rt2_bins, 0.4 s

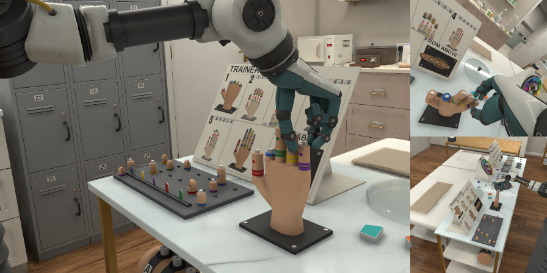R 516 -590 171, 2 2 -100, 97 -24 2, 23, tips 15 28 124, 23 66 126, 6 66 125, -10 40 65, -22 39 57. Base. Camera 44 -962 331, 58 78 -24, 79 -61 -5

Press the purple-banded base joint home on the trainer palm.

0 140 125 143 125 131 128 193 128 128 128 128 128 128 128 128 128 128 128 128 129 128 130 128 128 128
